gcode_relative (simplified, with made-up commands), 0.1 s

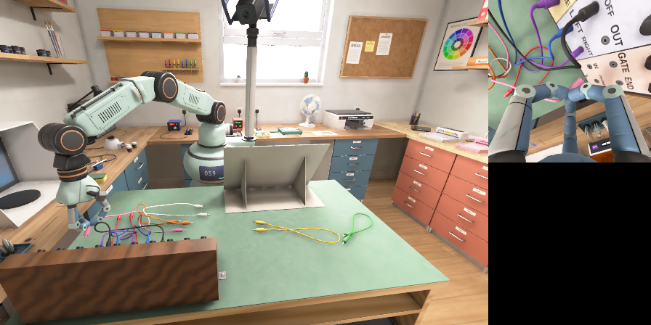R 582 -347 938, 3 0 -100, 49 -87 2, 1, tips 0 -9 133, 6 3 130, -8 6 133. Base. Camera 1138 15 1339, -92 13 -38, 13 99 1

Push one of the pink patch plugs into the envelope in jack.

G91 G1 X2.3 Y0.0 Z-8.1 A0.2 B0.1 C0.1 S0.0
